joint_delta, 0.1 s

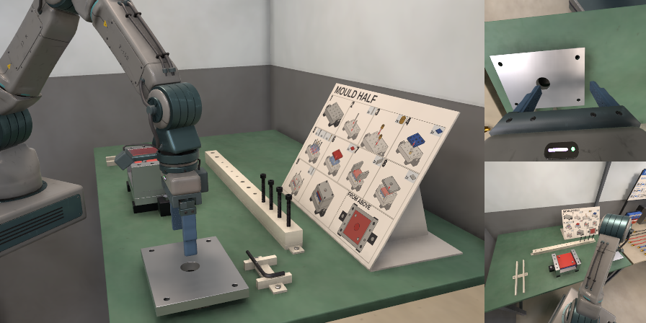R joints 77 37 -22 96 17 49 -65, 35 -538 916, 0 0 -100, 65 76 0, 97. Torso joints 509. Base. Camera -532 -1006 1263, 82 50 -29, 51 -86 -3

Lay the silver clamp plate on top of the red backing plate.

R503513507512507475496500 B500500500
